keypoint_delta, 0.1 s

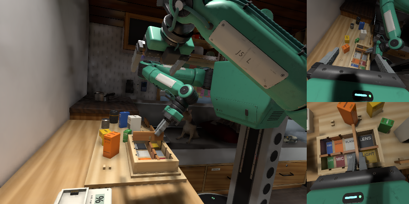R 40 231 667, -56 82 -13, -23 0 97, 8. L 0 -24 478, -29 59 76, 93 -1 36, 110. Camera 1096, 1 15 99, 100 -10 0

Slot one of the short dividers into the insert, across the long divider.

R500506501498501508501501493 L500500500500500500500500500
